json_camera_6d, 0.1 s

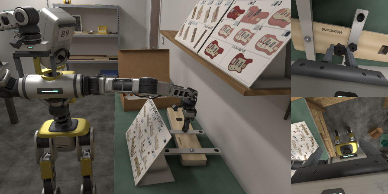R -416 -89 797, -4 91 42, -99 3 -14, 110. L 238 173 1211, -4 91 42, 2 -42 91, 33. Base. Camera 783, 4 -91 -42
{"right": {"position": [-0.416, -0.089, 0.797], "rotation": [0.137, 0.423, -0.896, -0.990, 0.026, -0.139], "gripper": 0.110}, "left": {"position": [0.238, 0.173, 1.211], "rotation": [-0.999, -0.041, -0.002, 0.016, -0.417, 0.909], "gripper": 0.033}, "base": [0.000, 0.000, 0.000]}

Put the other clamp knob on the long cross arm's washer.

{"right": {"position": [-0.416, -0.089, 0.798], "rotation": [0.137, 0.423, -0.896, -0.990, 0.026, -0.139], "gripper": 0.110}, "left": {"position": [0.238, 0.173, 1.211], "rotation": [-0.999, -0.041, -0.002, 0.015, -0.417, 0.909], "gripper": 0.023}, "base": [0.048, 0.000, 0.002]}
